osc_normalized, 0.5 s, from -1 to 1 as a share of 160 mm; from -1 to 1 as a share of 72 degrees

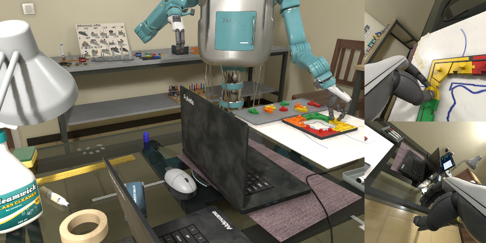R 439 -230 290, 0 0 -100, 97 26 0, 31, tips 15 24 124, 24 70 125, 6 70 125. L 481 432 28, -1 -3 -100, -15 -99 3, 2, tips 15 -33 124, 16 -57 125, 6 -44 71. Base. Camera 1711 6 469, -91 -16 -37, -17 99 -1

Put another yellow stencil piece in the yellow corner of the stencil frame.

[0.000, 0.000, 0.000, 0.000, 0.000, 0.000, 0.34, 0.000, 0.000, 0.000, 0.000, 0.000, 0.000, 0.000, 0.000, 0.000, 0.000, 0.001, -0.008, 0.000, 0.000, 0.002, 1.00, 0.000, 0.000, 0.000, 0.000, 0.000, 0.000, 0.000, 0.000, 0.000, 0.000, 0.000, 0.000]
